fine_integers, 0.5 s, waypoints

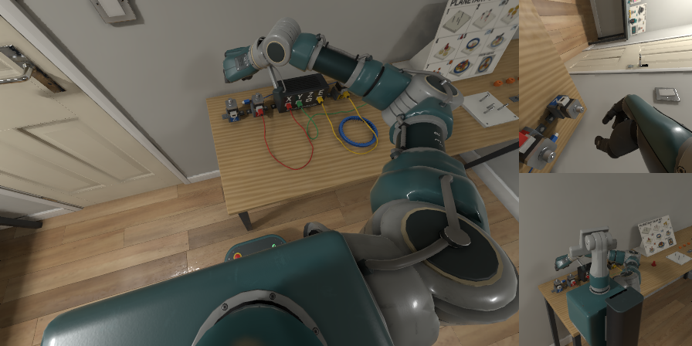R 638 -92 172, 67 -5 -74, 3 100 -4, 14, tips 16 27 125, 15 67 125, 6 44 74, -10 40 66, -21 39 60. Base. Camera 112 -20 563, 40 -11 -91, -27 -96 0
63754,-9155,17217,211,24045,-587,1376,1555,2660,12459,1543,6716,12539,630,4355,7412,-968,4018,6605,-2149,3883,5961,0,0,0

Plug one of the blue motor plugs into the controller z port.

67143,-12738,17020,5417,27609,-1207,1412,1592,2665,12459,1544,6660,12528,625,4366,7434,-968,4021,6617,-2132,3884,5966,7,21,-2
